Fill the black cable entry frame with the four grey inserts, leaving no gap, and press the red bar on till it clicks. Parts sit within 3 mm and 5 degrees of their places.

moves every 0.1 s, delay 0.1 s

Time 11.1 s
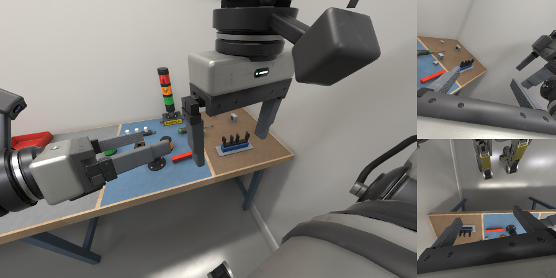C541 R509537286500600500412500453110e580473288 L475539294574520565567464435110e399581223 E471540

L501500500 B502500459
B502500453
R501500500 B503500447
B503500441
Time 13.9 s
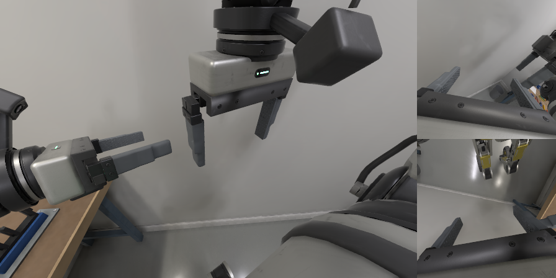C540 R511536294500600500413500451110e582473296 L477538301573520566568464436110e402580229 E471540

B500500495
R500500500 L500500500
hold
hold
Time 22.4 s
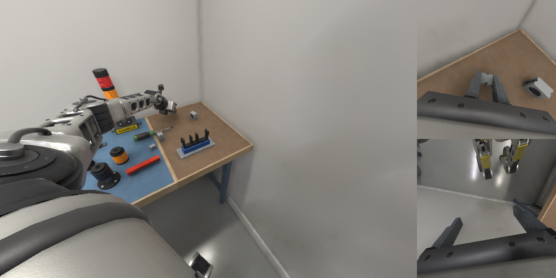C542 R557537251500600500418500557110e590474187 L444605435518571568597501474023e418549330 E535542

L520470466500514500500
L523474462499514500500
L524479459499514500500
L525483457500515500500
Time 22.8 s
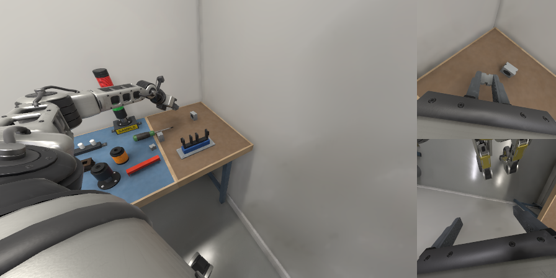C542 R557537251500600500418500557110e590474187 L452592422531571564590501456023e405541322 E535542

L526488455500515500500
L526491455499514499500
L526494454499514499500
L526496454500515500500
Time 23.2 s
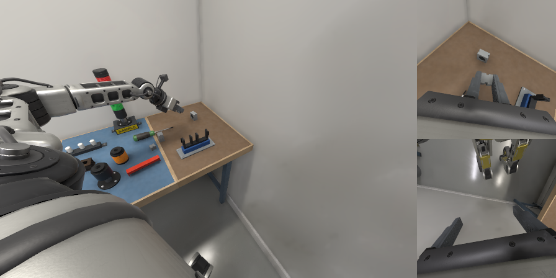C542 R557537251500600500418500557110e590474188 L463586403543571556579501439023e397534315 E535542

L526499454500515500500
L526501454499514500500
L524505456499513500500
L522508460500512499500
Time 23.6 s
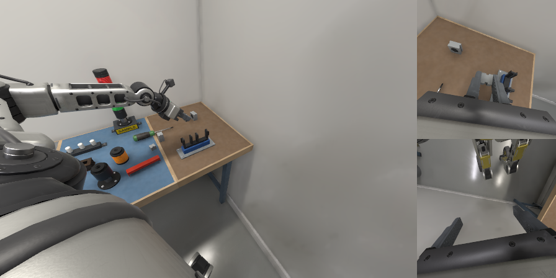C542 R557537251500600500418500557110e590474188 L474585383554571546564501423023e393530310 E535542

L517510470500509499500
L511510481500506500500
L505509490499504500500
L502507497
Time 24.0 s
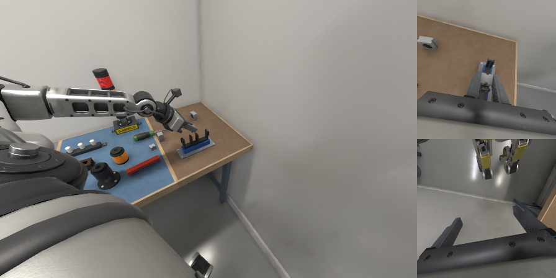C542 R557537251500600500418500557110e590474187 L481589369560571538553500415023e392529309 E535542

hold
hold
hold
L500500500500499500500
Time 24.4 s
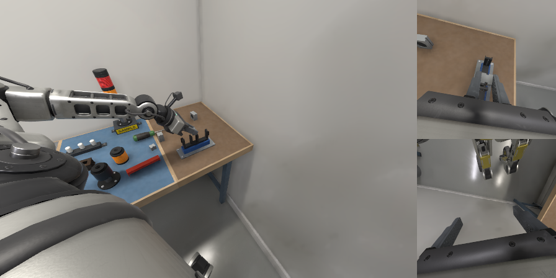C542 R557537251500600500418500557110e590474187 L482591369561571536552500414023e392529310 E535542

L499501499
L499503499501499500500
L499504500
L500505500500499500500
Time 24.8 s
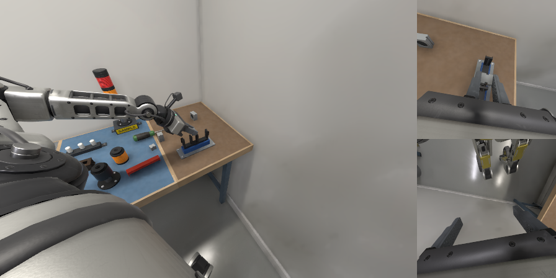C542 R557537251500600500418500557110e590474187 L482591368560571537553500415023e392529309 E535542

L500505500
L500505500
L500506500
L500506500
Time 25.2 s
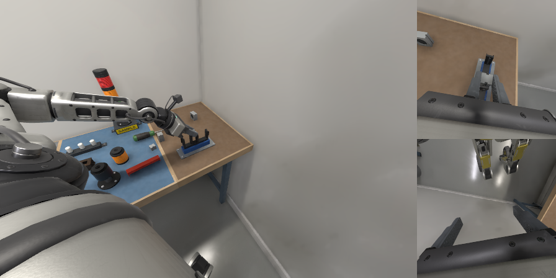C542 R557537251500600500418500557110e590474187 L482593368560571538553500415023e392530310 E535542

L500505500
L500505500
L500505500
L500505500
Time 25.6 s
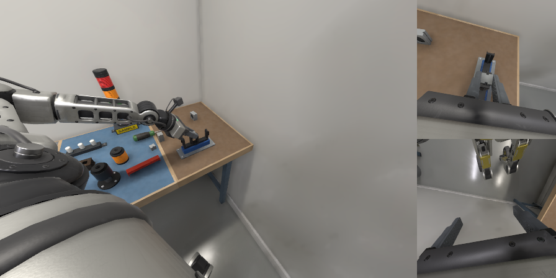C542 R557537251500600500418500557110e590474187 L482596368560571538553500415023e393530310 E535542

L500505500
L500506500
L500506500
L500505500
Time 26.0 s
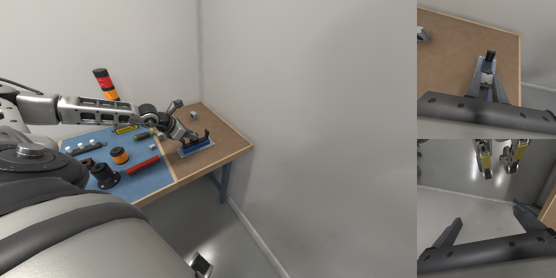C542 R557537251500600500418500557110e590474187 L482598368560571538553500415023e393531311 E535542

L500505500
L500505500
L500505500
L500505500
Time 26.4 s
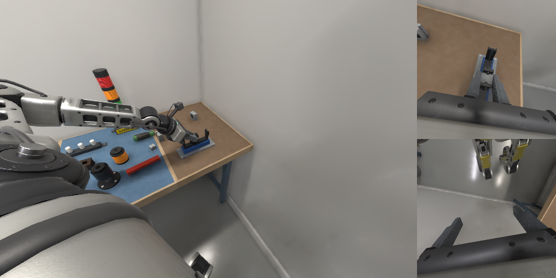C542 R557537251500600500418500557110e590474187 L482601368560571538553500415023e394532312 E535542

L500506500
L500506500
L500505500
L500504500
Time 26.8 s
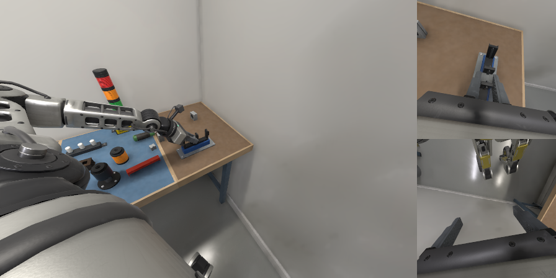C542 R557537251500600500418500557110e590474187 L482603368560571538553500415023e394533312 E535542

hold
hold
L500500500500500500500
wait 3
L500500500500500500519
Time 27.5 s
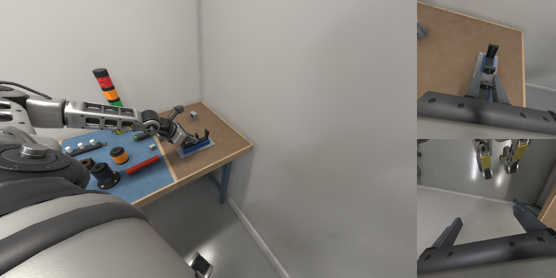C542 R557537251500600500418500557110e590474187 L482603368560570538553500415023e394533312 E535542

L500501500
hold
L500501500
hold
hold
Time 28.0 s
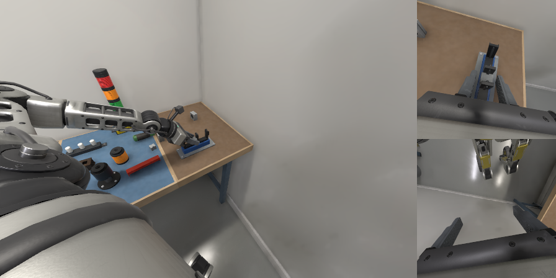C542 R557537251500600500418500557110e590474187 L482604368560570538553500415042e394533312 E535542

L500499500
L500494500
L500488500
L498480500500499501500
L496473501500496501500
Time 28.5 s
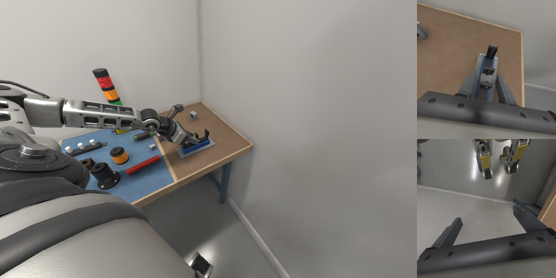C542 R557537251500600500418500557110e590474187 L482601368560570538553500415042e394532312 E535542

L492473501500490500500
L486478500499483500503
L479485500499477500500
L474490500500473500507
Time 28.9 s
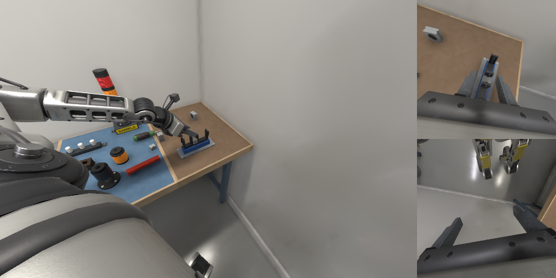C542 R557537251500600500418500557110e590474187 L478591368553571546565500424045e391527308 E535542

L472495500500471500500
L471498499499470500500
L470501499499469500500
L469503498499469500500
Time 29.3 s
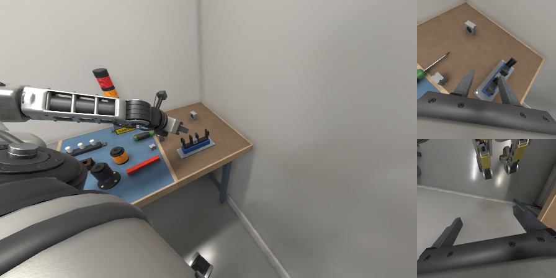C542 R557537251500600500418500557110e590474188 L466588368530572563590500457052e389524304 E535542

L470506497499470500500
L471507496500470500500
L471510496500470500500
L472512496499470500500
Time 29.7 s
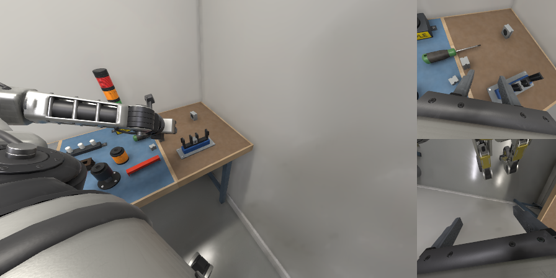C542 R557537251500600500418500557110e590474187 L453590367499572569600500501052e390526306 E535542

L474514496499470500500
L476515495499470500500
L479517494499472500500
L482517495499474500500
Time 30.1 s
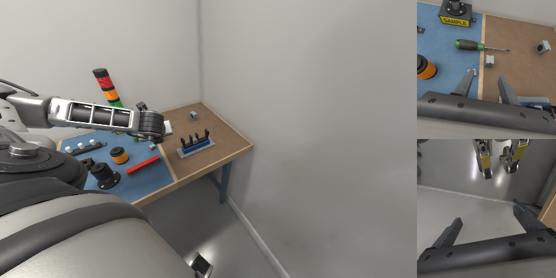C542 R557537251500600500418500557110e590474187 L442595365469573561589500545052e393531311 E535542

L487514496500480501500
L493510497500487500500
L497505498500493500500
hold
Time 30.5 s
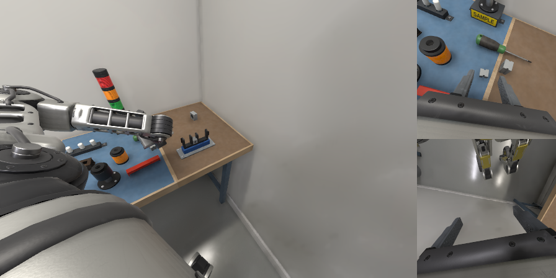C542 R557537251500600500418500557110e590474187 L436602363452573549572500570052e397537315 E535542

L500501500
hold
hold
L498502502
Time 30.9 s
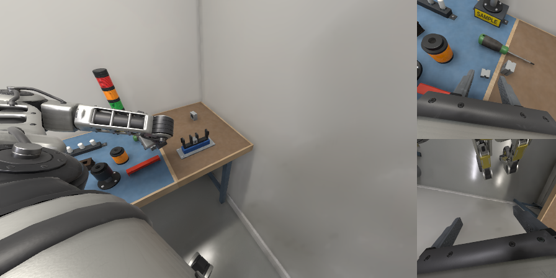C542 R557537251500600500418500557110e590474187 L435602363451573548570500571052e398537316 E535542

L496506505500500500493
L493512507
L491517509499501499494
L492519508
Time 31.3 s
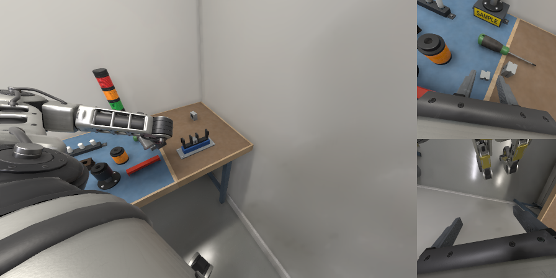C542 R557537251500600500418500557110e590474187 L434605365451573548570500571045e398538316 E535542

L494518506
L497514503
L498509502
L499505501
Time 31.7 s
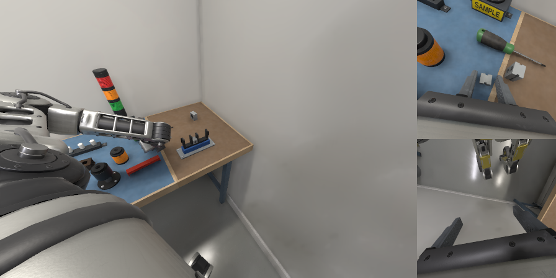C542 R557537251500600500418500557110e590474187 L431612367452574548571500571040e398539316 E535542

hold
hold
L500500500500500500479
hold
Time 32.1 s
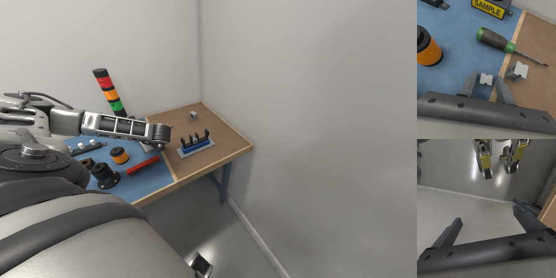C542 R557537251500600500418500557110e590474187 L431614368452574548571500571040e398540316 E535542

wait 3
L500500500500500500494
hold
hold
L500496500500501500500
L501490500500503500500
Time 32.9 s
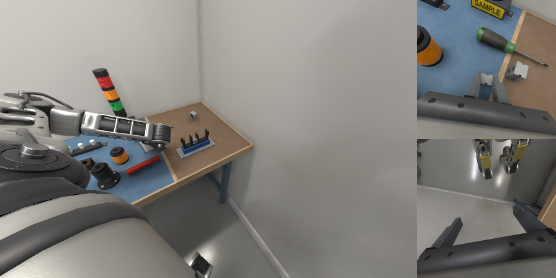C542 R557537251500600500418500557110e590474187 L431614368452574548571500571023e398540316 E535542

L504482501500508500500
L508476502500515500500
L512473503501522500500
L516472503501527500500
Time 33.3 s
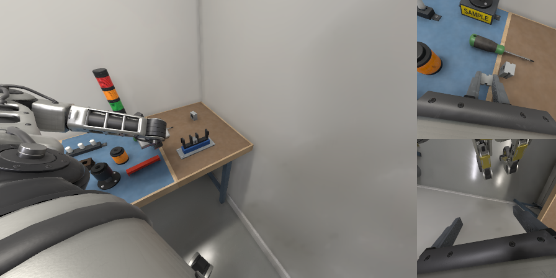C542 R557537251500600500418500557110e590474187 L433605368461574555582500558023e395535313 E535542

L521473503500530500500
L525474503500530499500e489481481
L528477502500530499500e490486482
L530480502500530500500
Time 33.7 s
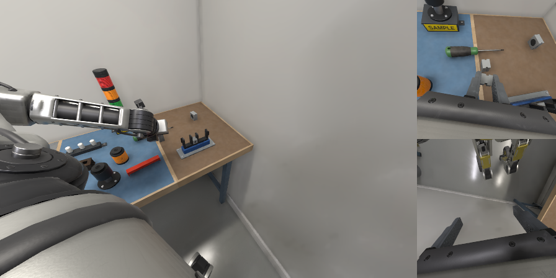C542 R557537251500600500418500557110e590474187 L443594369488573567598500517023e390525305 E535542

L532484502500531500500
L534487501500531500500
L535490500500530500500
L536493499500530500500
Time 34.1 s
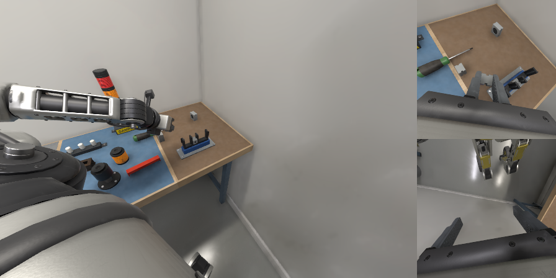C542 R557538251500600500418500557110e590474188 L457587370519573565596500472023e387522301 E535542

L537496499500531500500
L536499498500531500500
L534503498500529500500
L531507498500527500500
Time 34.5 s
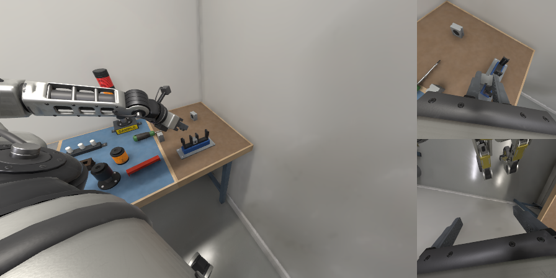C542 R557538251500600500418500557110e590474188 L473586369546574550574500433023e389523304 E535542

L523510498500521499500
L515511498501514499500
L507509498501508500500
L502506499
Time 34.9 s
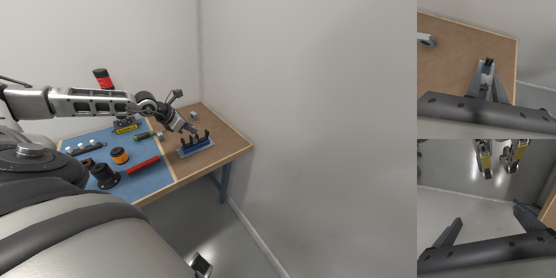C542 R557538251500600500418500557110e590474187 L482590369558573536553499415023e392529310 E535542

L500503500
hold
hold
hold
L500502499
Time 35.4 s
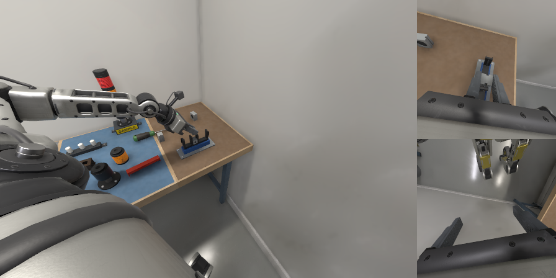C542 R557538251500600500418500557110e590474187 L482591369559573535552500415023e393530310 E535542

L500503499
L500504499
L500504500
L500505500
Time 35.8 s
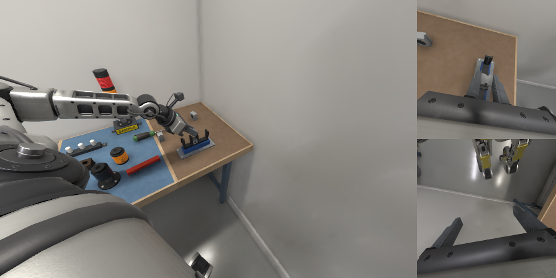C542 R557538251500600500418500557110e590474187 L482592368558573535552500415023e393530311 E535542

L500505500
L500505500
L500505500
L500505500
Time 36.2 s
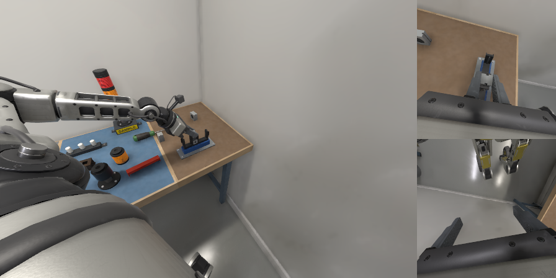C542 R557538251500600500418500557110e590474187 L482595369558573535552500415023e393530311 E535542

L500505500
L500505500
L500505500
L500505500
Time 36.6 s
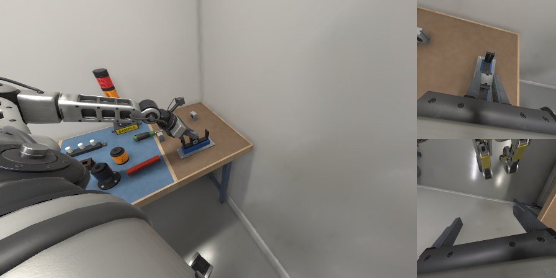C542 R557538251500600500418500557110e590474187 L482597369559573535552500415023e394531311 E535542

L500505500
L500505500
L500505500
hold
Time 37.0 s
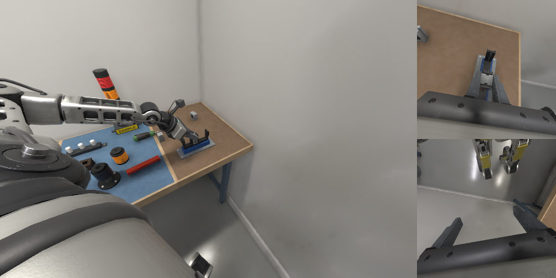C542 R557538251500600500418500557110e590474188 L482599369559573536552500415023e394532312 E535542

hold
L500504500499500501500
hold
hold
L500500500500500500500
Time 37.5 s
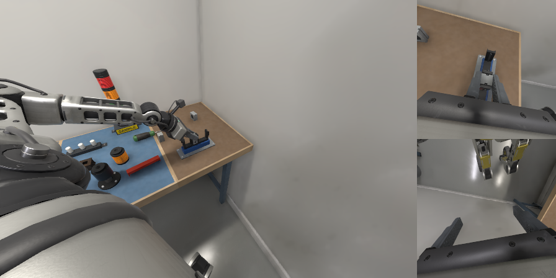C542 R557538251500600500418500557110e590474188 L482599369558573536552500415023e394532312 E535542

hold
hold
hold
L500501501500500500519
L500501500
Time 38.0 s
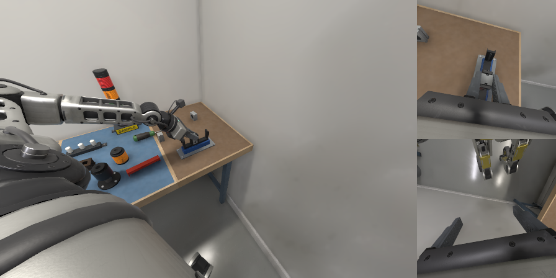C542 R557538251500600500418500557110e590474188 L482599369558573536552500415023e394532312 E535542

L500502500
L500502499
hold
L500500500
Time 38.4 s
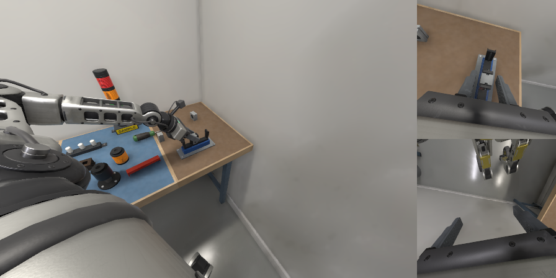C542 R557538251500600500418500557110e590474187 L482599369558573536552500415042e394532312 E535542

L500498500
L500494501
L500489501499499500500
L500482506500495500500
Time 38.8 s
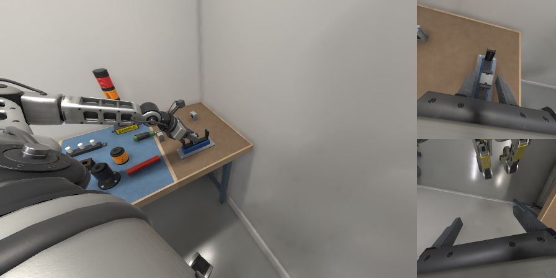C542 R557538251500600500418500557110e590474187 L482598369558573536552500415042e394532312 E535542

L499475512500489500500
L499475520500482500500
L499478529501476500507
L499483535501472499500
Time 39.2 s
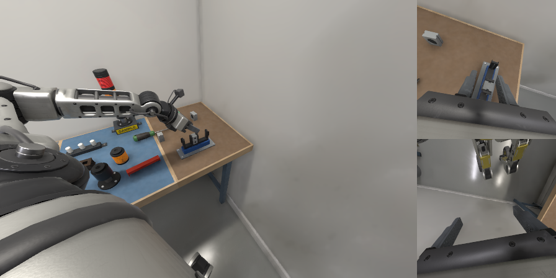C542 R557538251500600500418500557110e590474188 L482589374552573544565500424042e394531312 E535542

L498486539501470499503
L497492541501470499500
L497496541502470499500
L497500540502470500500
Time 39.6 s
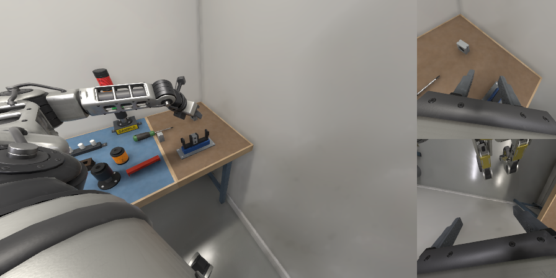C542 R557538251500600500418500557110e590474188 L481583390529572563591500458052e402540320 E535542

L496504539501470500500
L496507538501471500500
L497510536502471500500e547515520
L497515534502470501500e551511518
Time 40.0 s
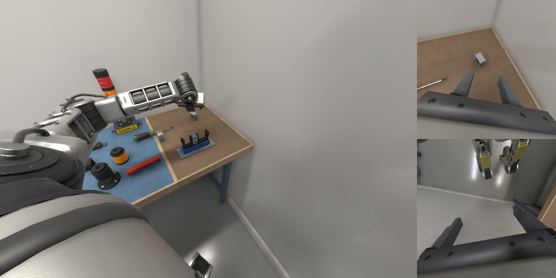C542 R557538251500600500418500557110e590474187 L479584407499571571600500501052e418550330 E535542

L497519532501470501500e555508515
L497523527500472501500e556500513
L497524522501475501500e554495509
L497519515502480501500e546493505
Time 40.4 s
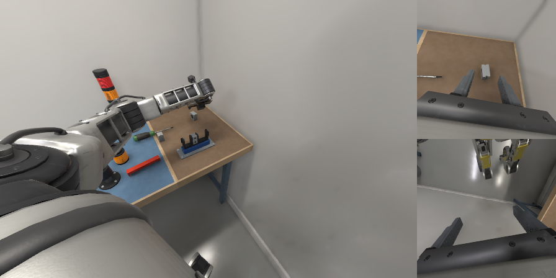C542 R557538251500600500418500557110e590474187 L477592421468570564590501544052e442552337 E535542

L498514509501487501500e536494502
L499507505500493500500e521496500
hold
L500501500
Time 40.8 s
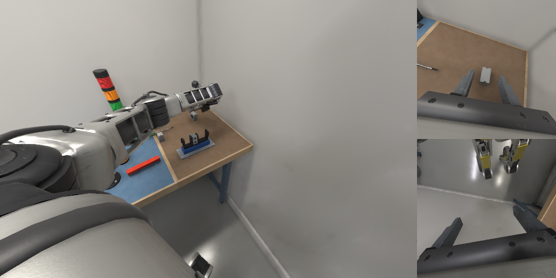C542 R557538251500600500418500557110e590474188 L476598425454568557578501563052e457550338 E535542

hold
hold
L498503502
L496507505500500500492
L495513507e508499499
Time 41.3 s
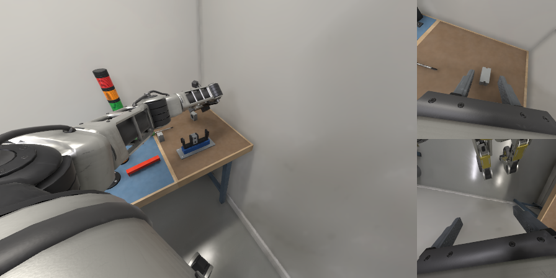C542 R557538251500600500418500557110e590474187 L476598426454568557578501563052e458550338 E535542

L494517509501500500496e513499499
L494518509e516501498
L496518506e517503496
L498514503
